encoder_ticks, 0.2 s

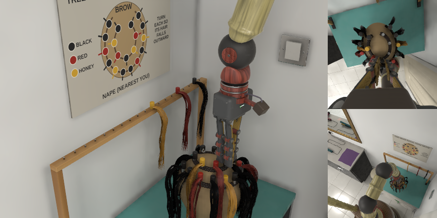R joints -10 18 48 98 -1 16 12, 472 74 1010, 0 -1 -100, -2 -100 1, 17. Torso joints 477. Base. Camera 15 746 1543, 64 -62 -45, -70 -72 0
1938,2250,2595,3165,2032,2231,2187,17,477,0,0,2048

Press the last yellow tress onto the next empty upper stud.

1942,2234,2588,3174,2040,2242,2175,17,477,0,0,2048
